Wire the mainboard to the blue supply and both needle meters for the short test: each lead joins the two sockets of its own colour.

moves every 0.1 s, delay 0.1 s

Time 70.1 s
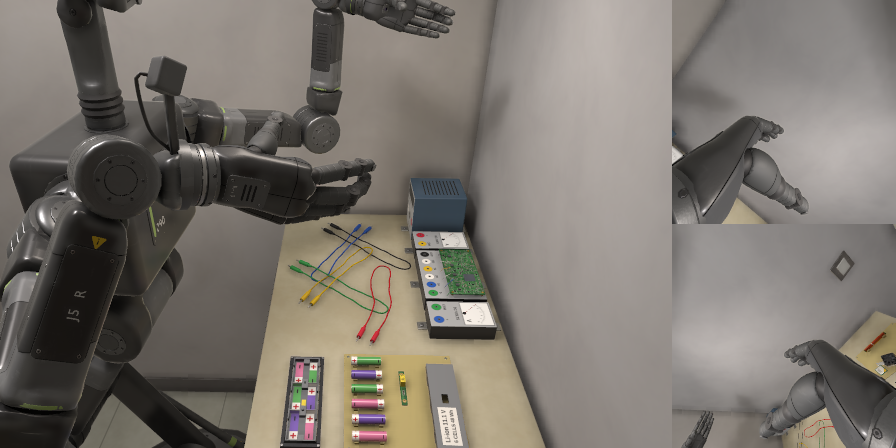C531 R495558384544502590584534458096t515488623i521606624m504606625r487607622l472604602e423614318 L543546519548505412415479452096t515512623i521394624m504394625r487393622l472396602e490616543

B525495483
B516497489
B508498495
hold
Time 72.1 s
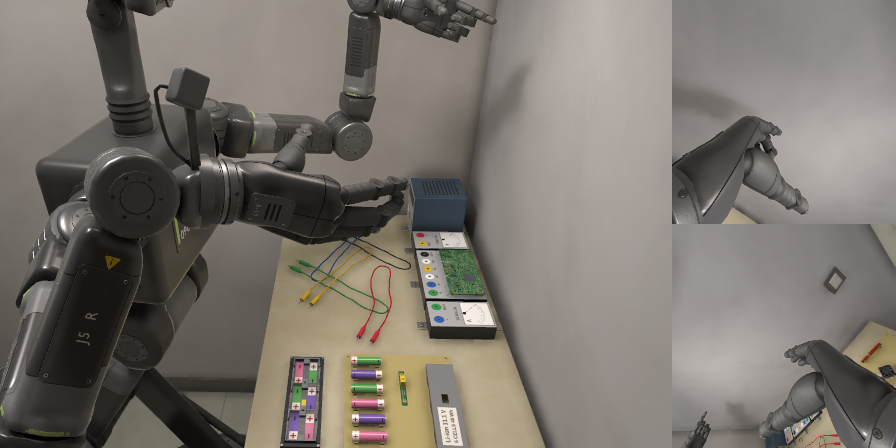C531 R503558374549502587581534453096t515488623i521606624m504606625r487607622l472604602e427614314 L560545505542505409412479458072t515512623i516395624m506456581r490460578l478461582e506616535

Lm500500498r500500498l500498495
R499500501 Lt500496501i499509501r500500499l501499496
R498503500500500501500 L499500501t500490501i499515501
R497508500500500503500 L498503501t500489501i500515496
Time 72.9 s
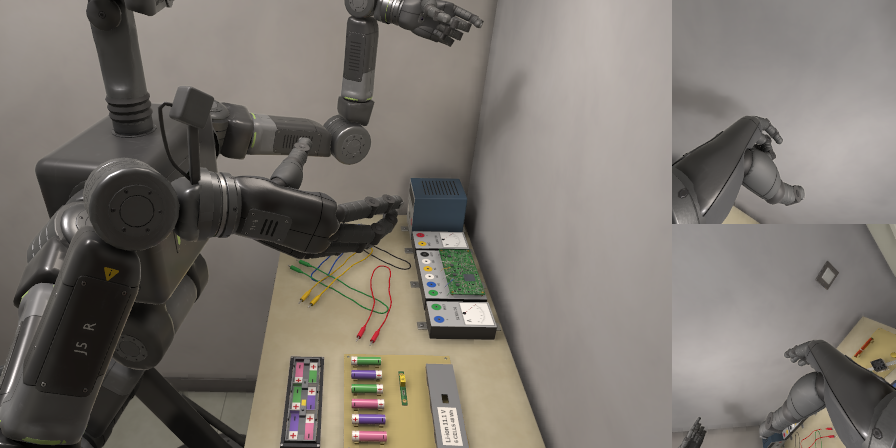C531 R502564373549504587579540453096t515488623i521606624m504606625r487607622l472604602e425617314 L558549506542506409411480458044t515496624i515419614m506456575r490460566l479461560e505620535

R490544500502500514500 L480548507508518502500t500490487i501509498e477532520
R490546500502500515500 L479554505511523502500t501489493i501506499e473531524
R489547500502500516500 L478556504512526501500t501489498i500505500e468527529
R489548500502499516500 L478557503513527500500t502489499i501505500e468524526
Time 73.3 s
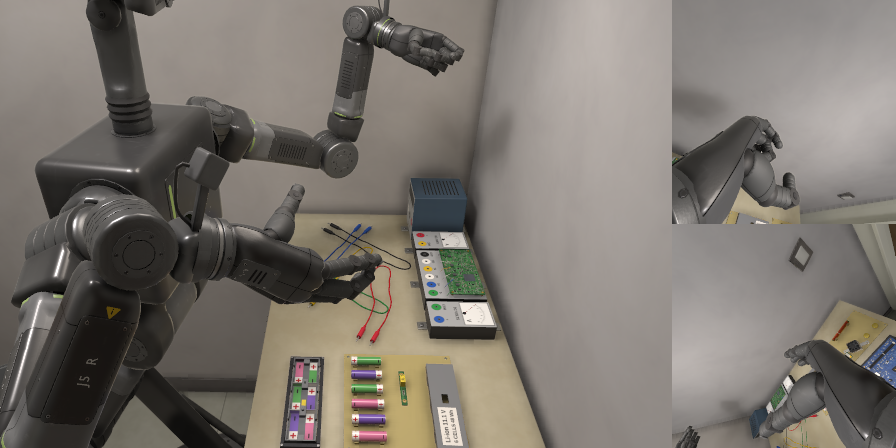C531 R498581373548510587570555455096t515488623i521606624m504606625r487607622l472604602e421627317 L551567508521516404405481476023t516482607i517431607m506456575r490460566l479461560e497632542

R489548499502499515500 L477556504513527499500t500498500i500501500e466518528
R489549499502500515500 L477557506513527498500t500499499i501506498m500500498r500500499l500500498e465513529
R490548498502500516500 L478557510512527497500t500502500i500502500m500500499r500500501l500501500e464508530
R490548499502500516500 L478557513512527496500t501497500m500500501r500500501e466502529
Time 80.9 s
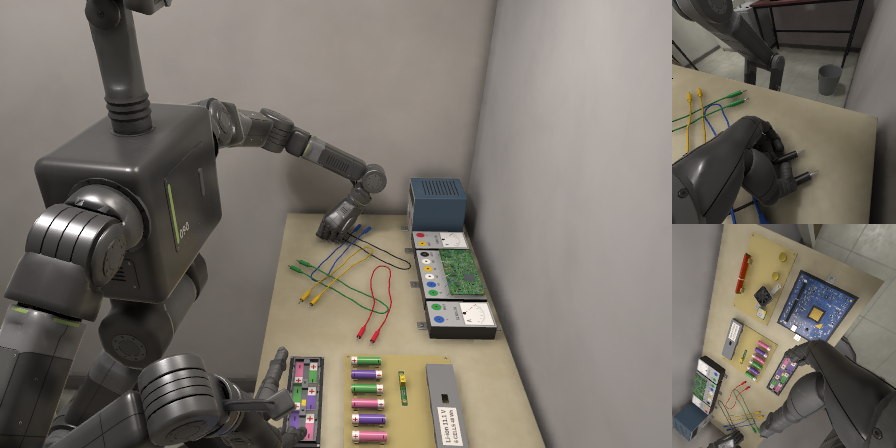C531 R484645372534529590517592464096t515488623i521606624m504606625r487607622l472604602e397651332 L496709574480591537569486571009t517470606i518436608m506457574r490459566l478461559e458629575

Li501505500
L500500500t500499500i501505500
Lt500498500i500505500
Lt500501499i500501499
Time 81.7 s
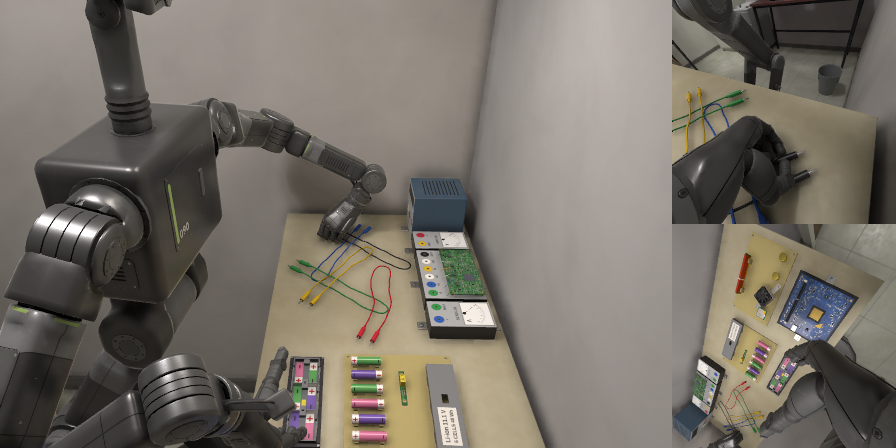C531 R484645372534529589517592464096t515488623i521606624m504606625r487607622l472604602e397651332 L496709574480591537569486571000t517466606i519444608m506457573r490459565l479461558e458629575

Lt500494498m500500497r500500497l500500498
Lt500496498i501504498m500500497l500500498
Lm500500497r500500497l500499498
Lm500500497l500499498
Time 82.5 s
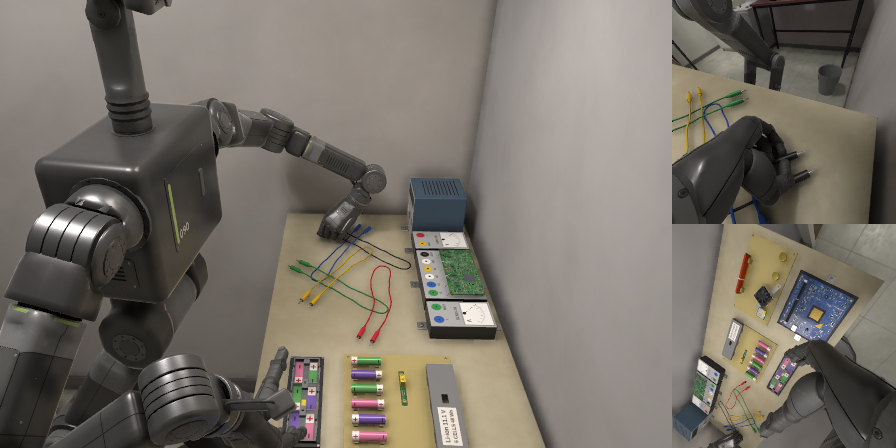C531 R484645372534529589517592464096t515488623i521606624m504606625r487607622l472604602e397651332 L496708574480591537569486571000t518465606i519444608m507456565r490460558l478459553e458629575

L503479496500498500500
L506477493500493499500r499498499
L509481490501486499500
L511488486501478499500
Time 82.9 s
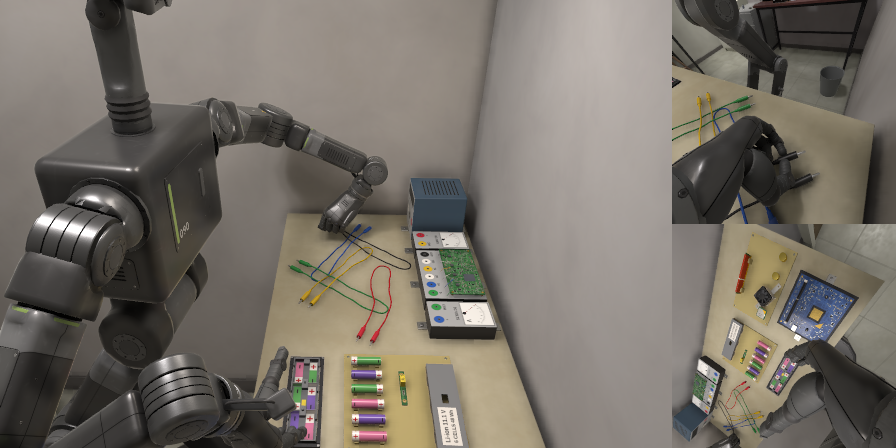C531 R484645372534529589517592464096t515488623i521606624m504606625r487607622l472604602e397651332 L497702573479591536567486573000t518465606i519444608m506455564r490458557l478459551e457626577

L512494483501473499500
L512498480502470499500
L512499480502469499500
L512500482502468499500
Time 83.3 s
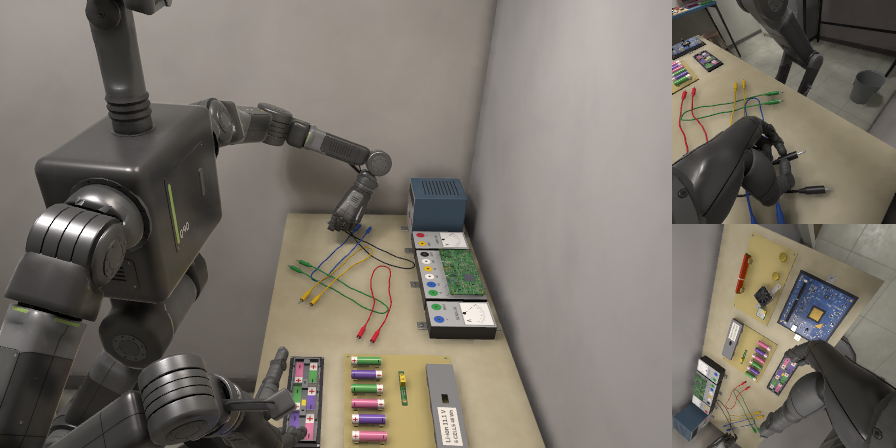C531 R484645372534529589517592464096t515488623i521606624m504606625r487607622l472604602e397651332 L500698567471591531543484589000t518465606i519444608m506455564r489457557l478458551e457626577

L512499486502468499500
L511499489502468499500
L512499493502468499500
L511500497502469500500
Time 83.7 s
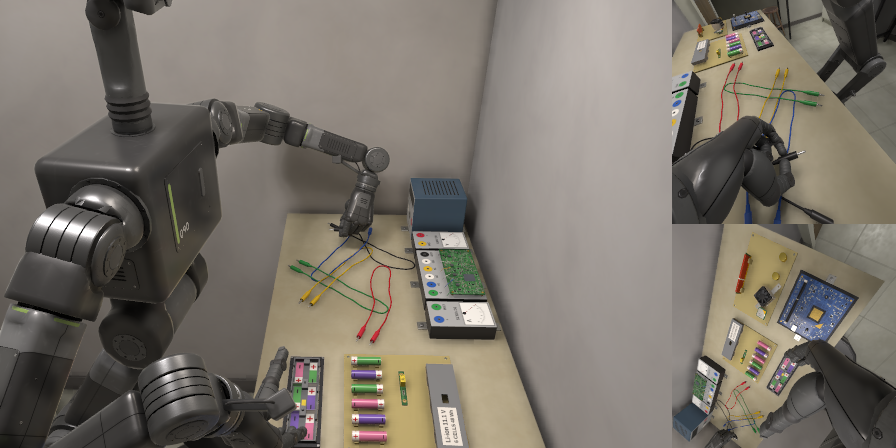C531 R484645372534529589517592464096t515488623i521606624m504606625r487607622l472604602e397651332 L505698560460590516496480598000t518465606i519444608m506455564r489457557l478458551e455625578

L512499500502469500500
L512499502503469500500
L511499503503468500500
L511499503502469501500
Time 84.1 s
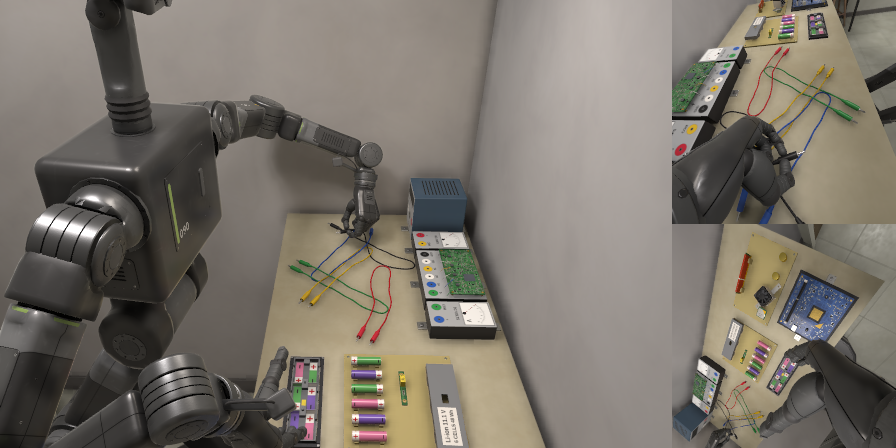C531 R484645372534529589517592464096t515488623i521606624m504606625r487607622l472604602e397651332 L509698559456590501456477587000t518465606i519444608m506455564r489457557l478458551e452621580

L511499503502469501500
L511499502502468501500
L511499502502468501500
L511499502501469501500
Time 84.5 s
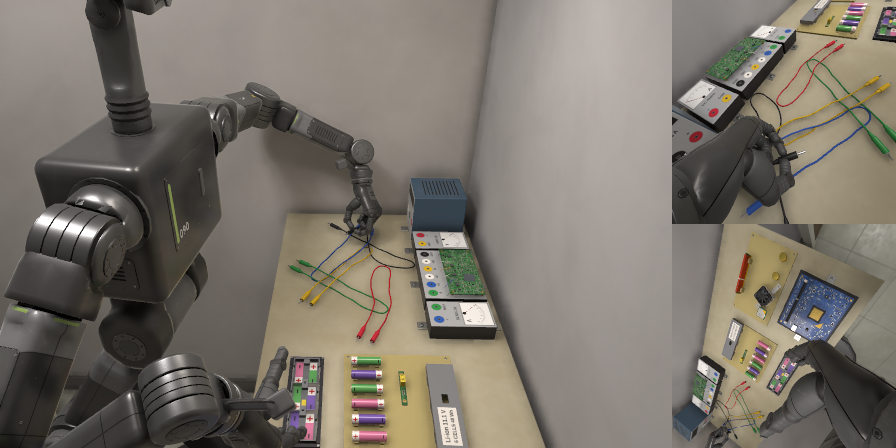C531 R484645372534529589517592464096t515488623i521606624m504606625r487607622l472604602e397651332 L513698560458589485424474560000t518465606i519444608m506455564r489457557l478458551e449614583

L511500502501469502500
L511500502501469502500
L511499502501469502500
L511499502501469502500
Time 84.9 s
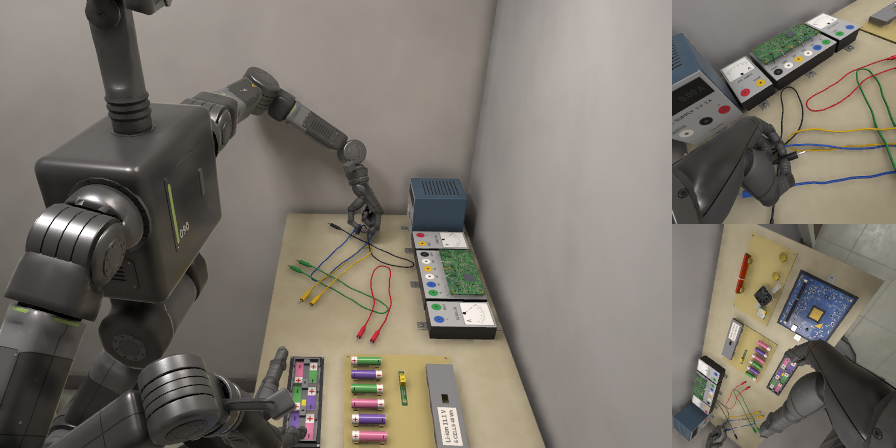C531 R484645372534529589517592464096t515488623i521606624m504606625r487607622l472604602e397651332 L517698560465589470407471523000t518465606i519444608m506455564r489457557l478458551e449605584

L511499502501468502500
L511500501500468502500
L511499502500468502500
L511499503500468503500t501496499i500505497
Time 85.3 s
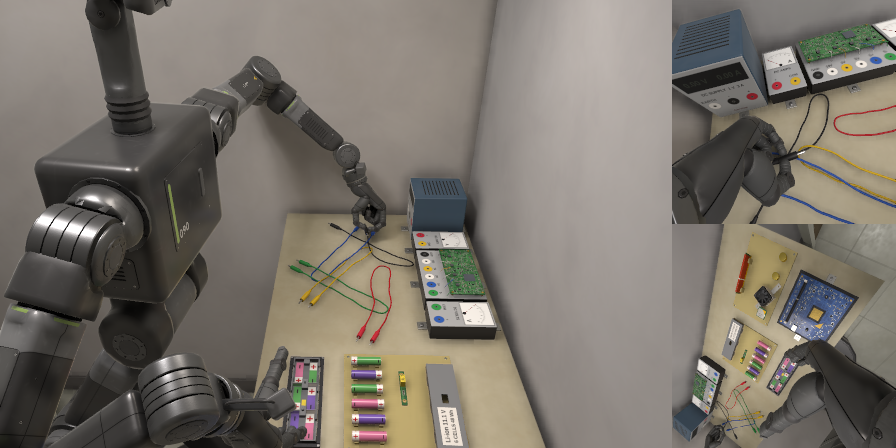C531 R484645372534529589517592464096t515488623i521606624m504606625r487607622l472604602e397651332 L522698561479588459407469482000t518465606i519444608m506455564r489457557l478458551e450599584

L511499505499468502500
L511500509499468502500
L511499513499468502500
L512499518499468502500
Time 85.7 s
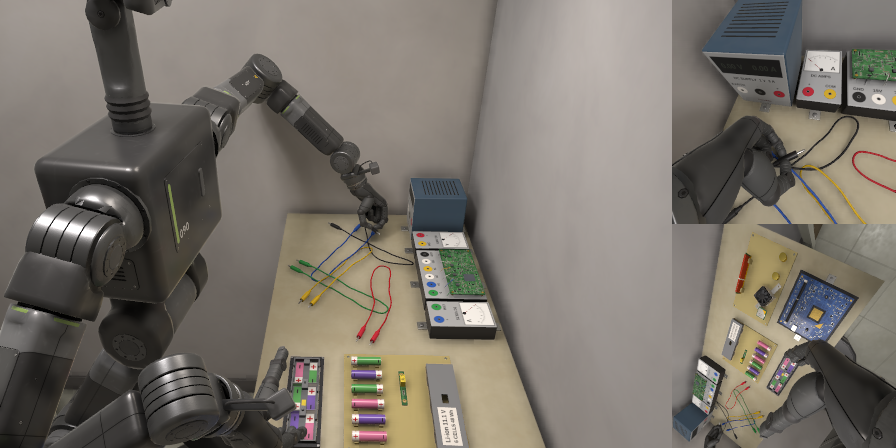C531 R484645372534529589517592464096t515488623i521606624m504606625r487607622l472604602e397651332 L526698562493588452421466449000t518465606i519445608m507455564r489457557l478458551e450598584

L512499521499468502500
L513500523498468502500
L516499524498468502500e496525499
L519499521498468501500
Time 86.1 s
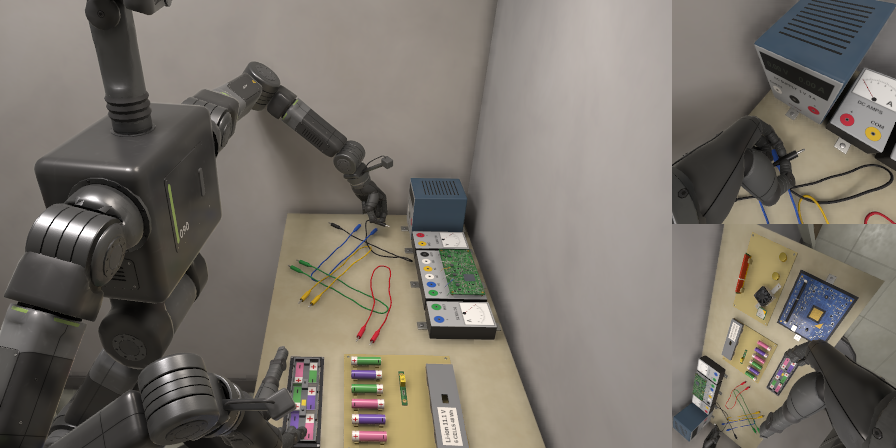C531 R484645372534529589517592464096t515488623i521606624m504606625r487607622l472604602e397651332 L531698569511587452450463422000t518466607i519445608m507455564r489457557l478458551e449604584

L521499517498470501500
L520499513499476501500m500500499
L518500509499482501500
L513500504500490500500
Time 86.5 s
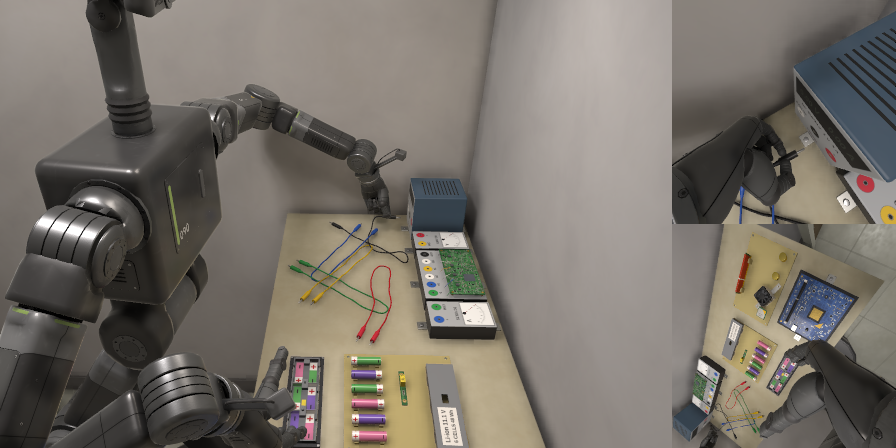C531 R484645372534529589517592464096t515488623i521606624m504606625r487607622l472604602e397651332 L540698578530586458489460409000t518465607i519445608m507455564r489457557l478458551e449618582

L507499501500496500500t500496498
L503499500
hold
hold
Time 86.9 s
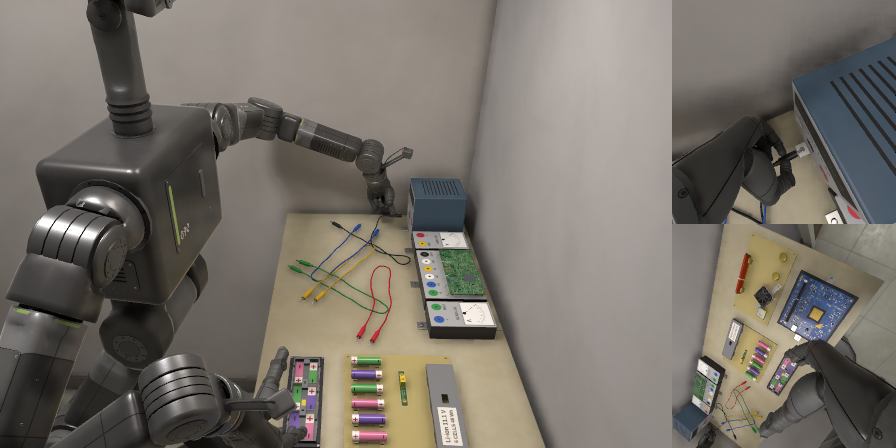C531 R484645372534529589517592464096t515488623i521606624m504606625r487607622l472604602e397651332 L543698580534586461498459409000t518465607i519445608m507455563r489457557l478458551e451623580

hold
hold
hold
hold
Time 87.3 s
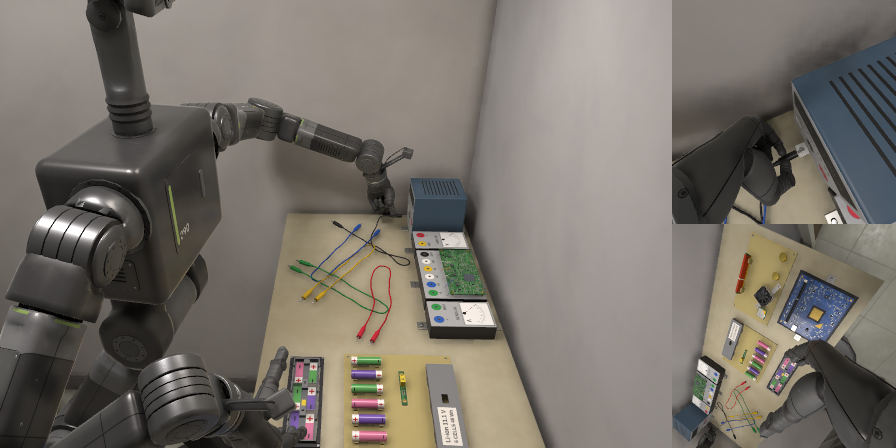C531 R484645372534529589517592464096t515488623i521606624m504606625r487607622l472604602e397651332 L543698580534586461498459409000t518466607i519445608m507455563r489457557l478458551e451623580

hold
L503498502500504497500
L505497504500508495500
L506497504500507496500
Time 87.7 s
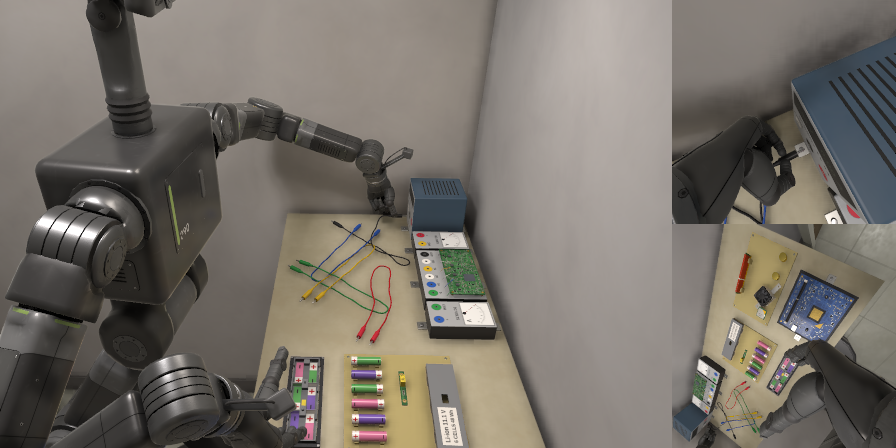C531 R484645372534529589517592464096t515488623i521606624m504606625r487607622l472604602e397651332 L544698580534586461497459409000t518466607i519445608m507455563r489457557l478458551e451623580

L506499501
L506499499
L505500499
L505499499
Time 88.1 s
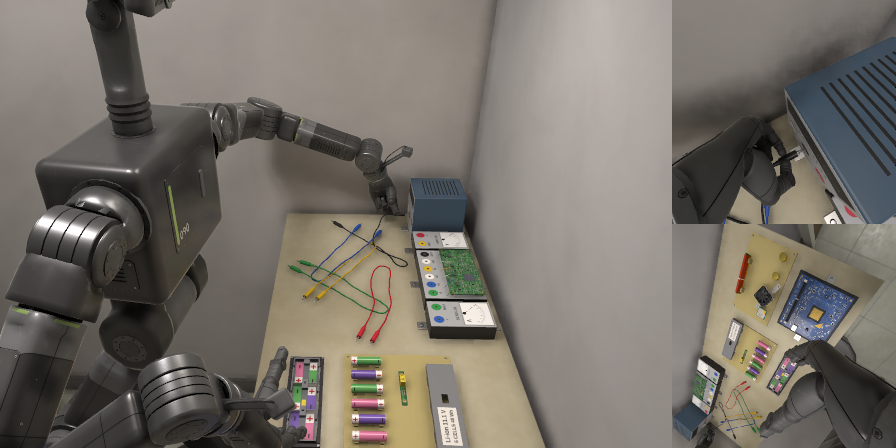C531 R484645372534529589517592464096t515488623i521606624m504606625r487607622l472604602e397651332 L546697581535584458489459409000t518466607i519445608m507455563r489457557l478458551e451623580

L505499499
hold
Lt500495497
Lt500494497i501506497
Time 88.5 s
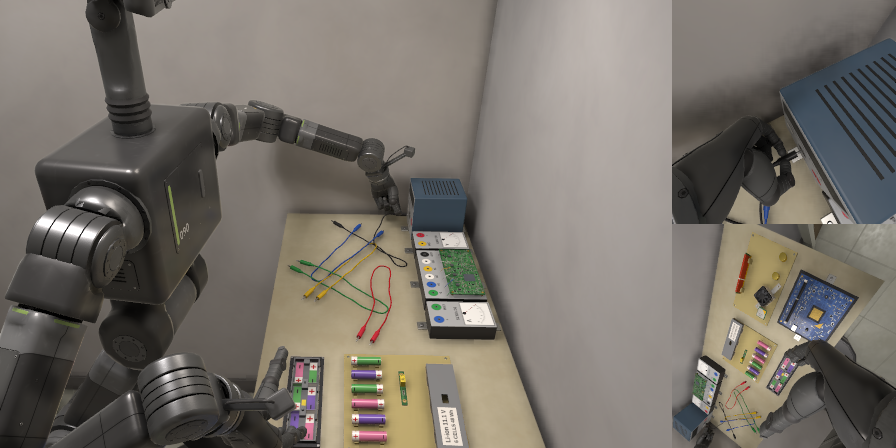C531 R484645372534529589517592464096t515488623i521606624m504606625r487607622l472604602e397651332 L547697581535584458489459409000t518466606i519445608m507455563r489457557l478458551e452625579

Lt500493497i501507496
Lt501492496i502508495r500500499
Lt501491496i502509495
L502499499t502486493i503513492
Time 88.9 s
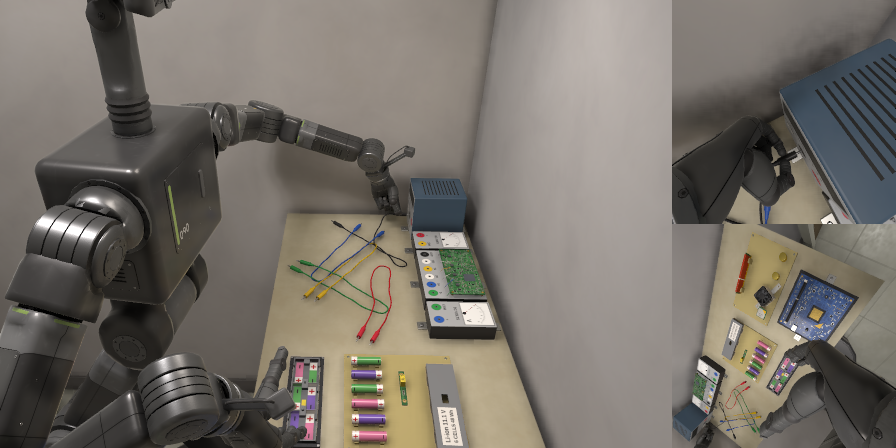C531 R484645372534529589517592464096t515488623i521606624m504606625r487607622l472604602e397651332 L547697581535584458489459409000t518465606i519445608m507455563r490457556l478458551e452625579

L504499499t502483490i503516489
L506499498t502482489i503517488
L508499498
L508499498
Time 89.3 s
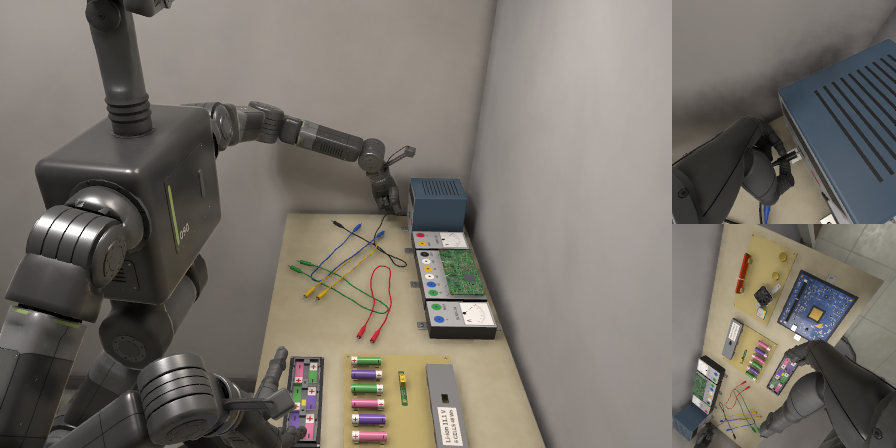C531 R484645372534529589517592464096t515488623i521606624m504606625r487607622l472604602e397651332 L548697581535584458489459409000t517465606i519445608m507455563r490457556l478459551e452625579

L508498498
L508498497
L509497496
L510496496
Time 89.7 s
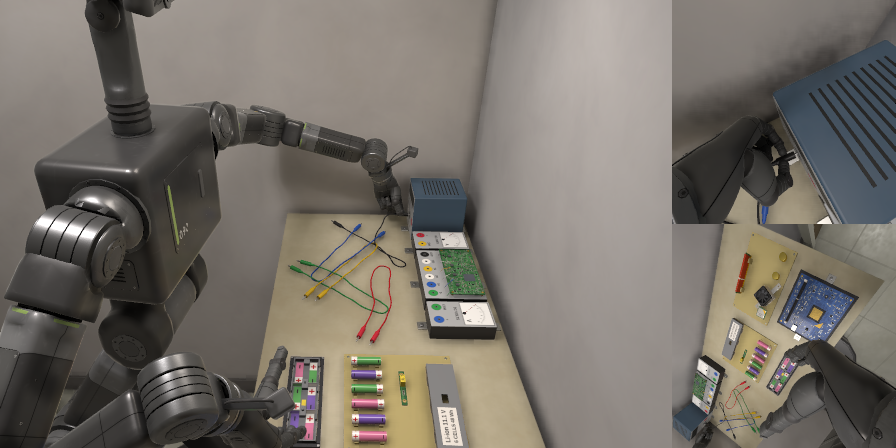C531 R483645372534529590517592464096t515488623i521606624m504606625r487607622l472604602e398651332 L549698581534584458489459409000t515465606i519445608m507455563r490457556l478459551e454627578

L511496496
L510497496
L510496496
L511495496t506483490
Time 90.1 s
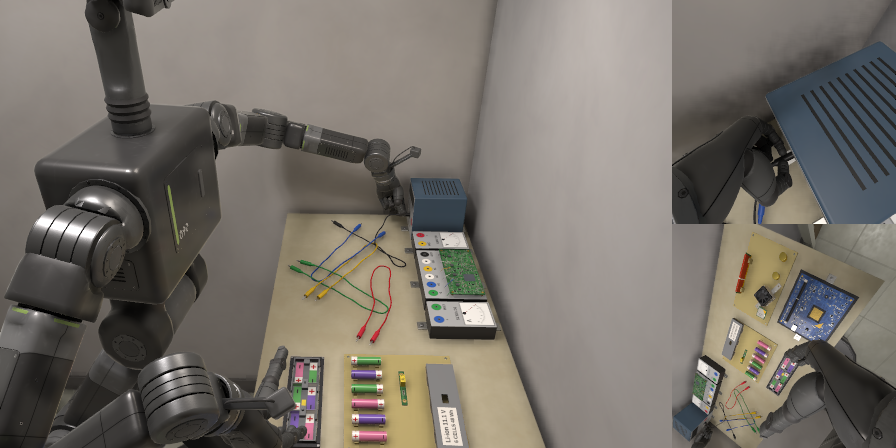C531 R484645372534529589517591464096t515488623i521606624m504606625r487607622l472604602e398651332 L551698580534584458490459409000t515464606i519444609m507455563r490457556l478459551e455629577

L513495495
L513495495
hold
L502500499500500500500
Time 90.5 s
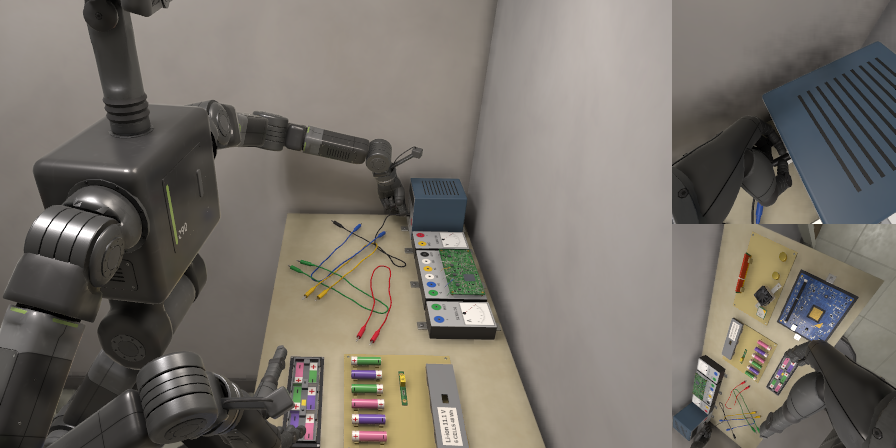C531 R483645372534529590517591464096t515488623i521606624m504606625r487607622l472604602e398651331 L552698580534585459490459409000t514464605i519444609m507455563r490457556l478459551e456630576

hold
hold
hold
hold
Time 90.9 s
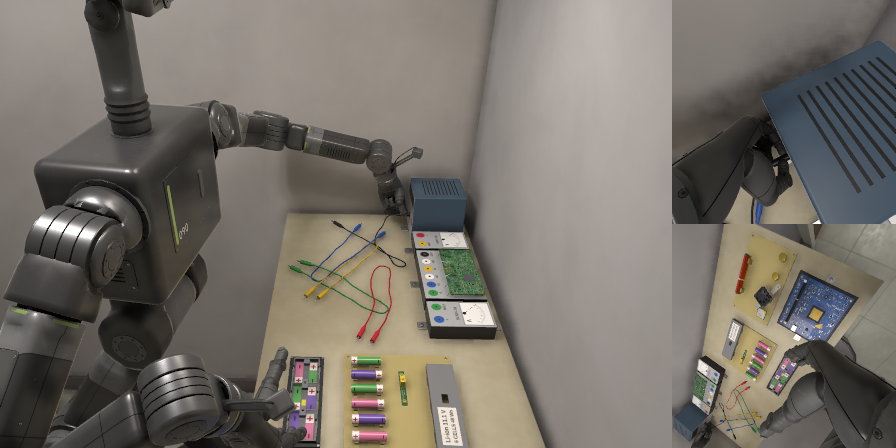C531 R484645372534529589517592464096t515488623i521606624m504606625r487607622l472604602e398651332 L552698580534585459491460409000t515464605i519444609m507455563r490457556l478459551e456630576

hold
L503499498
L500499498
L497500499t503487493i502514491
L497500499t501495498i501505497
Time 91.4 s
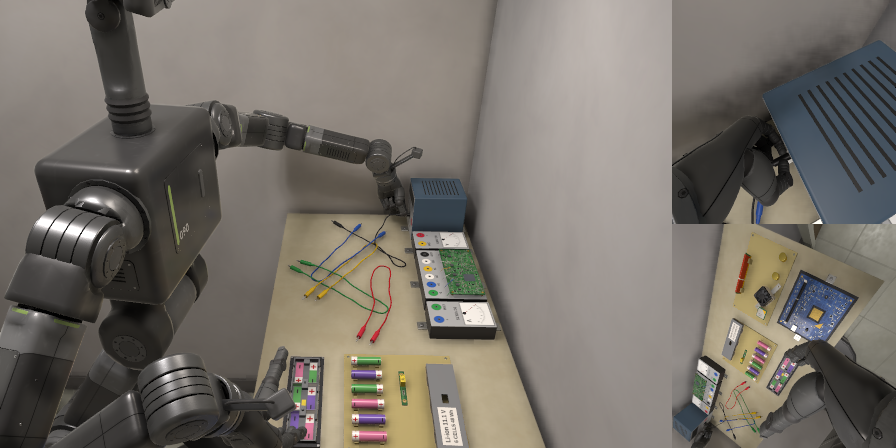C531 R484645372534529589517592464096t515488623i521606624m504606625r487607622l472604602e398651332 L551698580534585459490459409000t516464606i519444609m507455563r490457556l478459551e456629576

Lt499501500i499500500
Lt499502500i500499500
Lt499502500i500498500
Lt499503500i500498500
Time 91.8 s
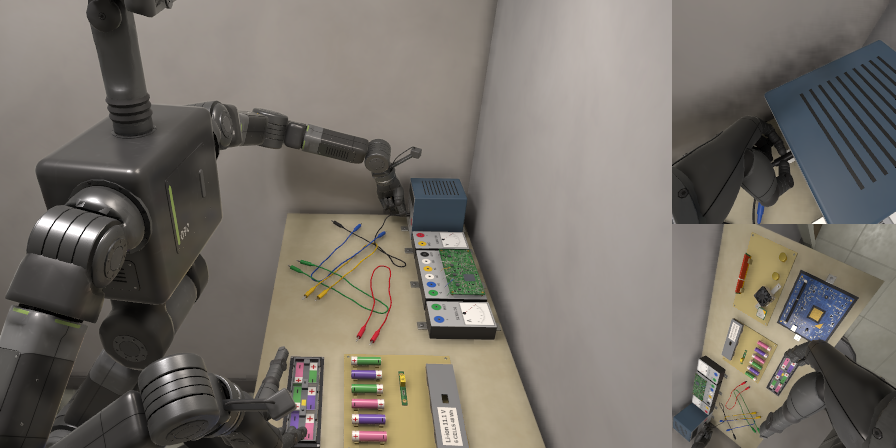C531 R484645372534529589517592464096t515488623i521606624m504606625r487607622l472604602e397651332 L551698580534584459490459409001t516466606i519443609m507455563r490457556l478459551e455629577

Lt500506500i499493499m500500502r500501501l500501501
L500499499t501507501i499493499m500501506r500503503l500501504
Lt502503500i499495499m500502507r500502506l500501503
Lt501499501m500501507r500500505l501501506
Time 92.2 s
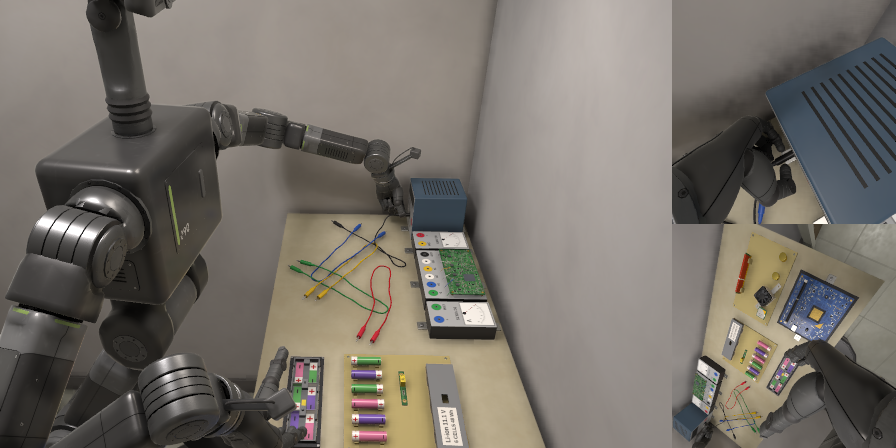C531 R484645372534529589517592464096t515488623i521606624m504606625r487607622l472604602e397651332 L550698580534585458490459409011t516473606i518436608m507456567r490459558l478460554e455629577

Lm500500505r500500503l501501504
L501497501t501498500r500500502l501501504
L501495502m500499502r500500502
L500492502r500500502
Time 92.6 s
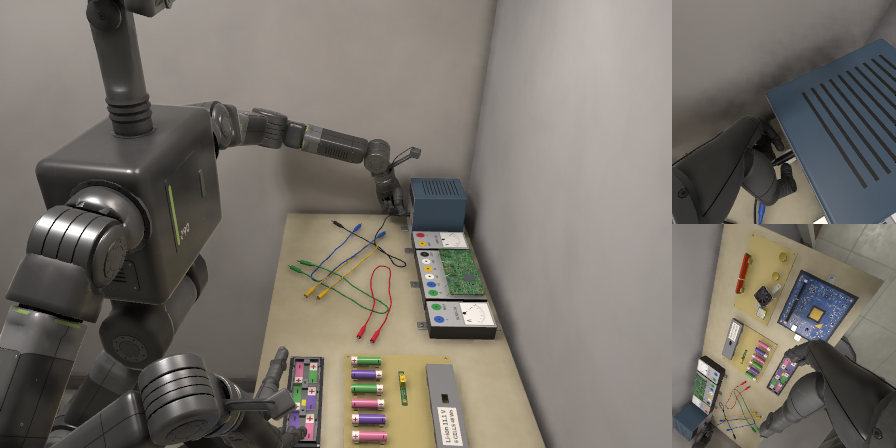C531 R484645372534529589517592464096t515488623i521606624m504606625r487607622l472604602e397651332 L550698580534585459490459409009t517470607i518435608m507457573r490460563l479461559e455628577

L498490501r500500502
L492489495501504500500r500500502
L487490485502509500500i500501500
L483492469503517499500
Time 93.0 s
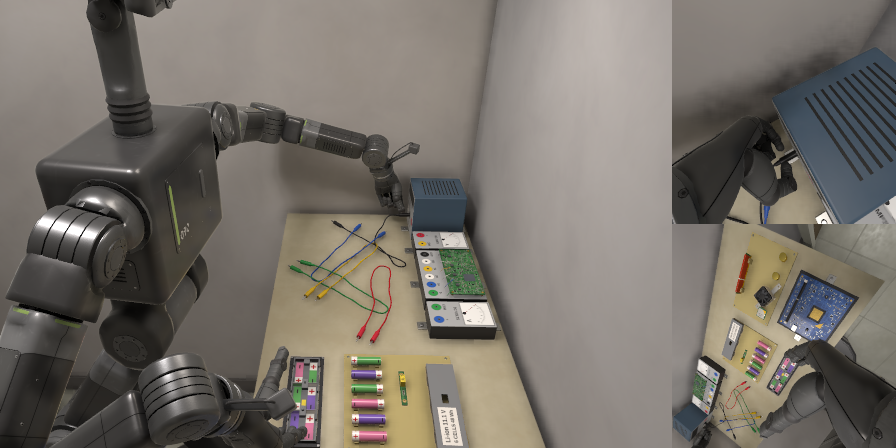C531 R484645372534529589517592464096t515488623i521606624m504606625r487607622l472604602e397651332 L548694580532585458487460409009t518470606i518435608m507456574r490460566l479461559e453625579

L482495454503524499500
L484498441503529499500
L487500432503532499500
L489501428503532498500
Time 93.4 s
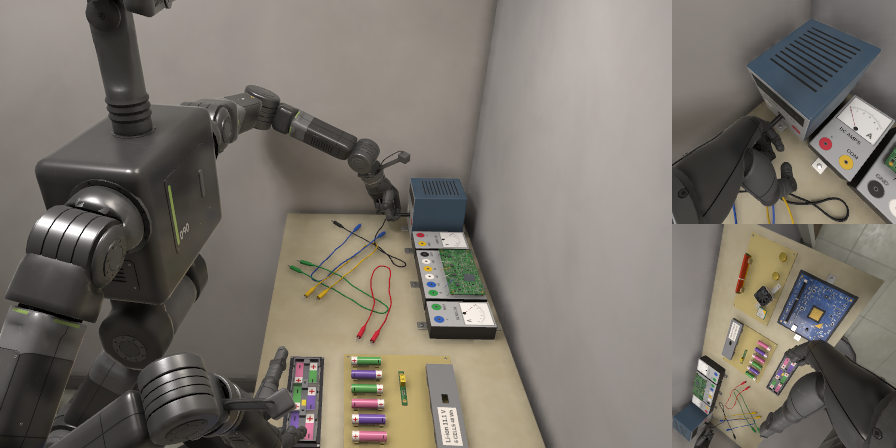C531 R484645372534529589517592464096t515488623i521606624m504606625r487607622l472604602e397651332 L541693561519586454458465417009t518470606i518436608m507456574r490460566l479461559e449616582

L490502429503532497500
L490502430503532496500
L489502429503532496500
L489502428502531496500
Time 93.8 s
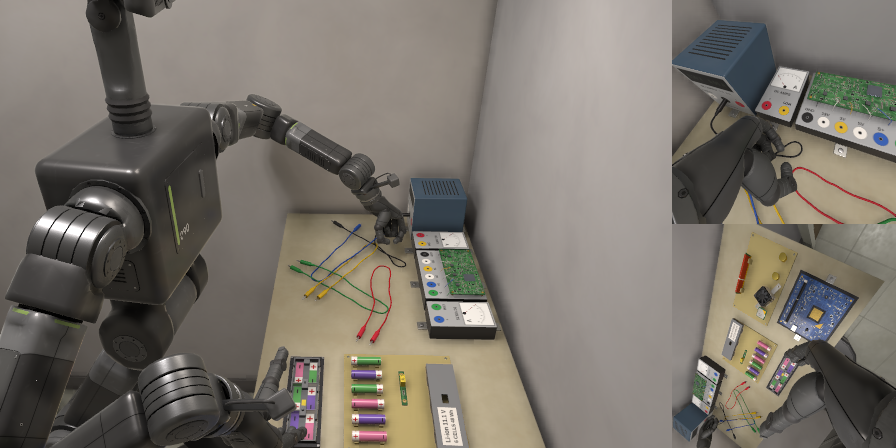C531 R484645372534529589517592464096t515488623i521606624m504606625r487607622l472604602e397651332 L536694533502588453425471441009t518470606i518436608m507456574r490460566l479461559e450622580

L489502428501531496500
L489502429501531496500
L489502428501532496500
L489504428500532496500e522530475
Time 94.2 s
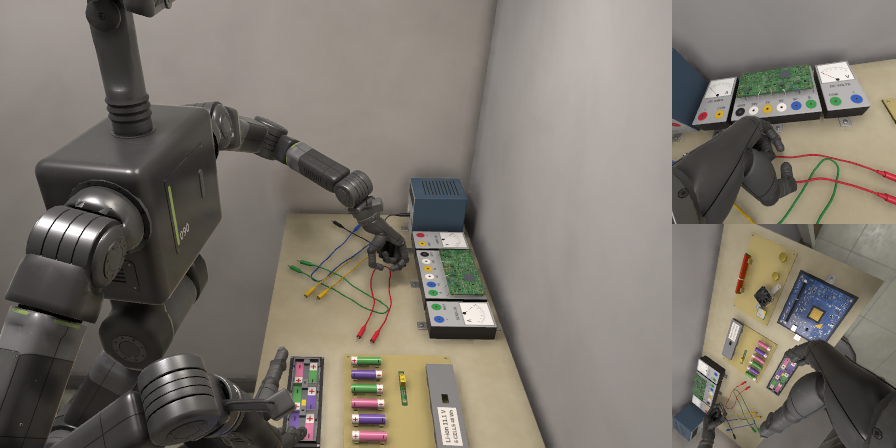C531 R484645372534529589517592464096t515488623i521606624m504606625r487607622l472604602e397651332 L531695509490590457407476472009t518470606i518436608m507456574r490460566l479461559e454634575

L489507430499532496500e524528473
L489510437499531496500e522524473
L490513446499530496500
L493514460498527496500
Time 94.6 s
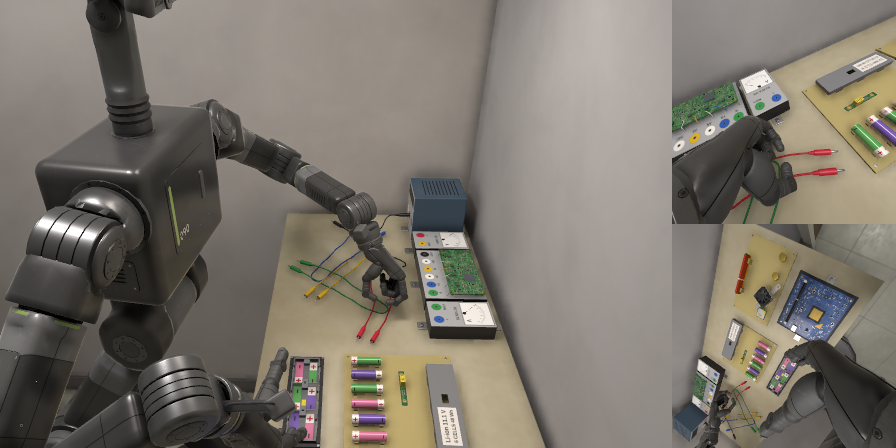C531 R484645372534529589517592464096t515488623i521606624m504606625r487607622l472604602e397651332 L525698479476591465404482520009t518470606i518436608m507456574r490460566l479461559e463646564

L495515473498523497500
L498511487499515498500
L499507495499507499500
hold
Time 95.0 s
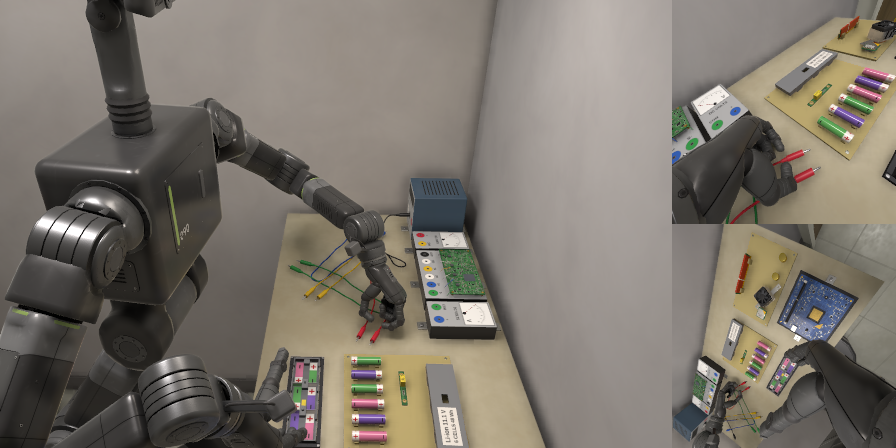C531 R484645371534529590517592464096t515488623i521606624m504606625r487607622l472604602e397651332 L523703469470591471412486545009t518470606i518436608m507456574r490460566l479461559e468650557

hold
hold
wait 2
L500500502
L500500503
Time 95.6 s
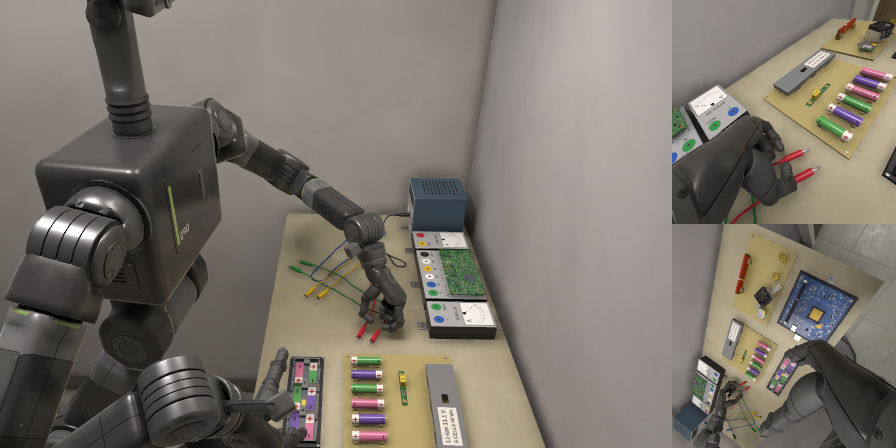C531 R484645371534529590517592464096t515488623i521606624m504606625r487607622l472604602e397651332 L523704469470591471412486546009t518470606i518436608m507456574r490460566l479461559e468650557

hold
hold
hold
L500500499
L500502498
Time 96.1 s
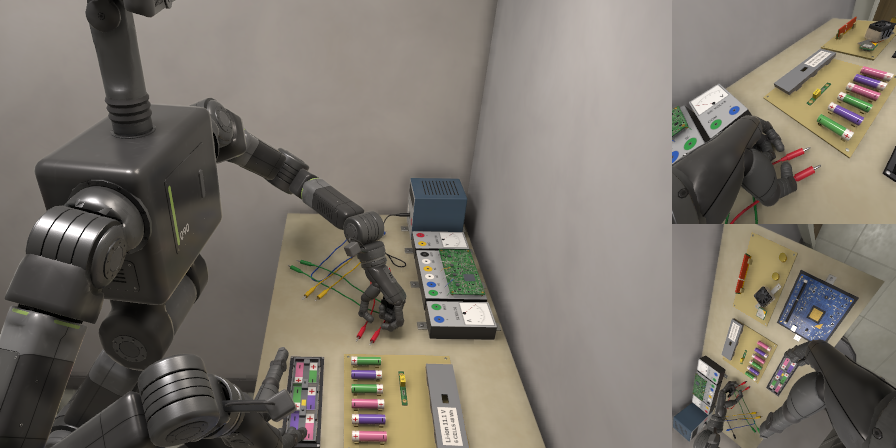C531 R484645371534529590517592464096t515488623i521606624m504606625r487607622l472604602e397651332 L523704470470591471412486546009t518470606i518436608m507456574r490460566l479461559e468650557

L500503497
L500504497
L500503496
L500503496
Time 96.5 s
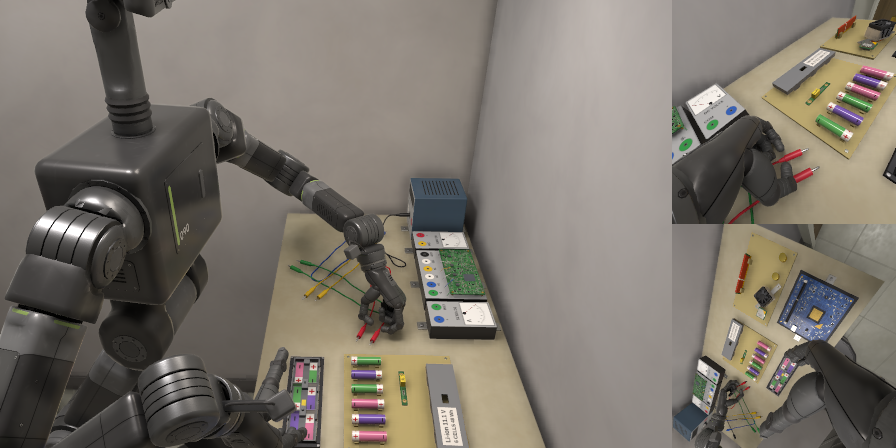C531 R484645371534529590517592464096t515488623i521606624m504606625r487607622l472604602e397651332 L523705469470591471412486546009t518470606i518436608m507456574r490460566l479461559e468651557

L501503497499500500500
L500504498
L500505498
L499506498
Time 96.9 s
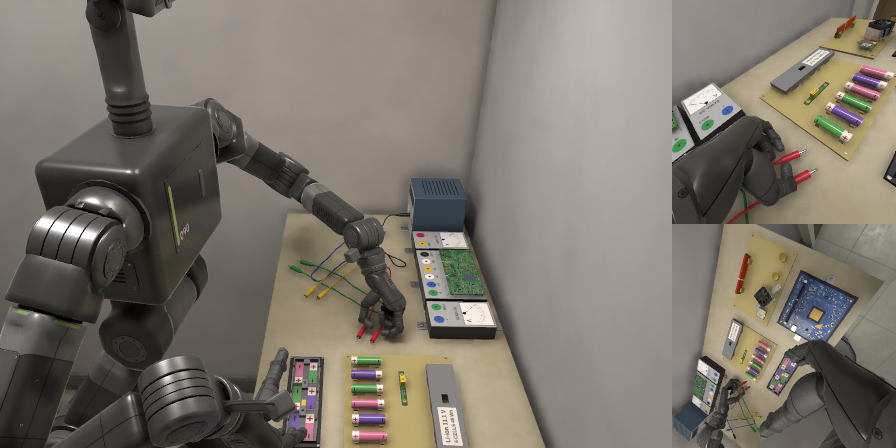C531 R484645371534529590517592464096t515488623i521606624m504606625r487607622l472604602e397651332 L523706467470591470412486546009t518470606i518436608m507456574r490460566l479461559e468652555

L500506498
L499506499
L500506500
L500506500
